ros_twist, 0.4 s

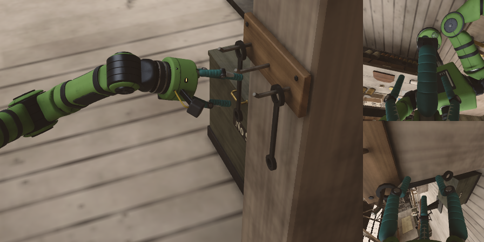R 521 -557 1287, 65 -66 -38, -59 -12 -80, 60. L 349 -25 1429, 0 0 -100, 0 -100 0, 102. Camera -316 -883 1940, 68 36 -64, 43 -90 -4

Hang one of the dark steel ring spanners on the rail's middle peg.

right_twist: {linear: {x: 0.038, y: -0.037, z: -0.005}, angular: {x: 0.00, y: 0.00, z: 0.00}}
right_gripper: {position: 0.060}
left_twist: {linear: {x: 0.000, y: 0.000, z: 0.000}, angular: {x: 0.00, y: 0.00, z: 0.00}}
left_gripper: {position: 0.102}
